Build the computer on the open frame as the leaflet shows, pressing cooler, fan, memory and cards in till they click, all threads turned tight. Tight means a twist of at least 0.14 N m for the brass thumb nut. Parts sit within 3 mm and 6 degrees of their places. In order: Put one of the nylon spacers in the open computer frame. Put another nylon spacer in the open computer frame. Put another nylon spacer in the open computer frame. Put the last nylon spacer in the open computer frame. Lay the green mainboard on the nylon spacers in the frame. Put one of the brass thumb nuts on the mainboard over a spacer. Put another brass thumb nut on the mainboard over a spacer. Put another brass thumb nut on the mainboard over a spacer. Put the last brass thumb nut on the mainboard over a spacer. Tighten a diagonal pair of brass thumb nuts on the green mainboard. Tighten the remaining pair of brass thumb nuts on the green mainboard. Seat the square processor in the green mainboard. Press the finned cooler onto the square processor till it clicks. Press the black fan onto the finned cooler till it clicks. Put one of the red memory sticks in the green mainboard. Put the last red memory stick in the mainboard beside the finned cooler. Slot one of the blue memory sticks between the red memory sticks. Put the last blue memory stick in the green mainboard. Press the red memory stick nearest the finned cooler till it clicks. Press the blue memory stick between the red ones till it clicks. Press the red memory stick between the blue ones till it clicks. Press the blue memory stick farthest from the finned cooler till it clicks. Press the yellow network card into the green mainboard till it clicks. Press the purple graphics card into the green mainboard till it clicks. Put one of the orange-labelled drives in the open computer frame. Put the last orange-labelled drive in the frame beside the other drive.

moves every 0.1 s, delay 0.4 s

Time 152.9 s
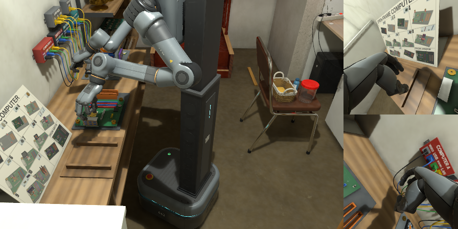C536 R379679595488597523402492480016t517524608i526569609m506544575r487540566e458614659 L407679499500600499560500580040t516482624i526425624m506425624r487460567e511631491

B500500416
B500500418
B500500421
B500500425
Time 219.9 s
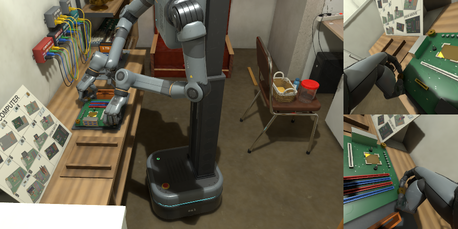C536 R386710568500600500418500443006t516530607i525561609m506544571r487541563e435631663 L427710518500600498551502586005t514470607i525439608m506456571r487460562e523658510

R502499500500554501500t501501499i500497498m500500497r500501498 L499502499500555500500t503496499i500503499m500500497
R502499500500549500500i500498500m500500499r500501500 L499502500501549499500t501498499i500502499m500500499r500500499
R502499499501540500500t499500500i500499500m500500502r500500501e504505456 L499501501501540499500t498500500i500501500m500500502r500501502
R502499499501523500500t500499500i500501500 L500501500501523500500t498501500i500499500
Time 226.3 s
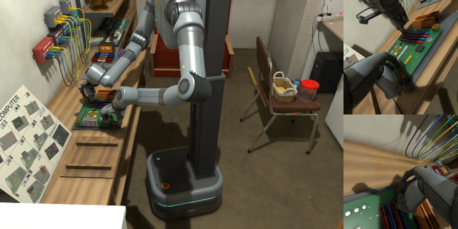C536 R387710569500600500436500576008t517529608i525563609m506544567r487540559e452653626 L426710518499600498591500459008t518471607i525437608m506456567r487460559e516627461

R499501500499445500500t500499500i500502500m500500502r500500502 L502500500499445500500i500498500m500500506r500500505
R498500498499445499500m500499505r500500504e480469546 L500500500499445500500m500500506r500500505e496534564
R498499497499444499500t501505500i500496500m500500507r500500507 L501500501499445500500t500495500i499504500m500500504r500500505
R499499498499444499500t501505500r500500505 L501499501499445500500t501494498i500506498m500500501r500500502
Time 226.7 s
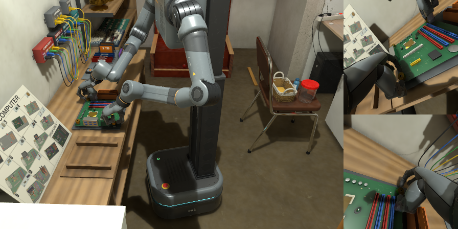C536 R386710569499600500404499527014t517525608i526566609m506544567r487540560e449650641 L427710518499600499599501517013t517475607i526434608m506456567r487460560e527640475

R500499499499450499500t501503499i500498499m500500503e467457516 L501500502499451500500t500499500i500501500m500500501r500500501e475515555
R499499499499460500500t501509496i499492495m500500499r500500499 L500500502499460500500t501498499i500502499
R498499499499478500500t502518492i499485491m500500497r500500497 L499500501499477500500t502489496i499510495m500500498r500500498
R499499499499499499500t503523488i499480487 L499500500500500499500t503479490i498520489m500500497r500500497
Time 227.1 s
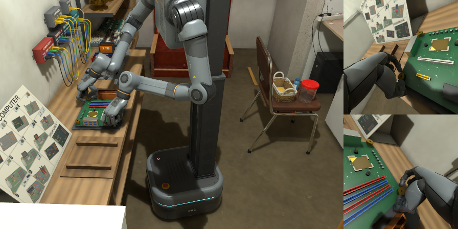C536 R385710568500600500414500448012t517526608i526565609m506544573r487540565e441638660 L428710518500600499556501583010t517472607i526435609m506456574r487460566e527655502

R500499499500521499500t503522489i499482489m500500497r500500497 L500500498500522500500t504478489i499520488m500500497
R500499500500540500500t504521490i498482490m500500497r500500497e531538495 L499500498500540500500t504479490i499519489m500500497r500500497e522492455
R499499501500551501500t506518492i499484492m500500497r500500497 L499500498499550500500t504482492i499517491m500500497r500500497
R499499501500554501500t505514493i499487493m500500497r500500497 L499501498499554500500t503485493i499514492m500500497
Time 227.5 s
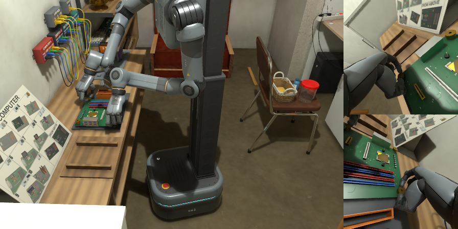C536 R386710568500600500446500416007t517530607i525562607m506544572r487540564e430624664 L428710519500600499513501599007t517470607i525438607m506456573r487460565e519659520

R500499501500554501500t505510495i499491495m500500497r500500497e524534464 L499501498500555499500t502489495i499511494m500500497r500500497e512471434
R500499501500554501500t504507497i500494497m500500497 L498501499500555499500t502492496i500507496m500500497
R500499501500554500500t503504498i499496498m500500497r500501498 L498501500500555500500t501495497i499505497m500500497r500499497
R501499500500554500500t503503498i500498498m500500497e510516445 L498502501501555500500t501496498i500503498m500500497e478455439
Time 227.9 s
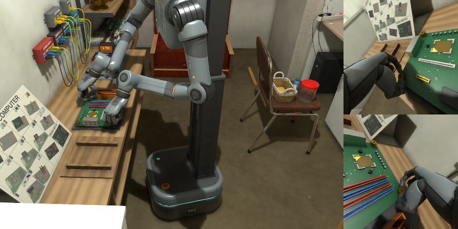C536 R386710569500600500408500461005t515531607i525562608m506544569r487540561e441637661 L428710518500600497567502575006t517470608i525438609m506456569r487460561e526656504

R502500500501549500500t502502498i500499499m500501498r500501499 L499501501501550499500t501498499i500502499m500499498
R501500499501540500500t502501499i500500499m500501500r500501500 L499501501501541499500r500498499
R501500499500526500500t501501500i500500501m500500502r500501501 L500500500500526500500t501497500i500503499
Rt501502500i500499500m500499503r500500502 L500500500500512500500i500503499
